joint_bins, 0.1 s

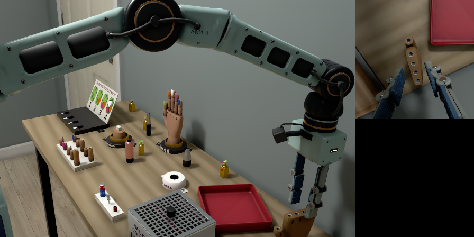R joints 17 66 -13 47 12 68 -14, 656 -261 115, 0 -1 -100, 22 97 -1, 42. Torso joints 403. Base. Camera 65 -604 575, 53 75 -40, 82 -57 3

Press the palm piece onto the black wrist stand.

128 130 128 128 128 126 128 77 128 128 128 128
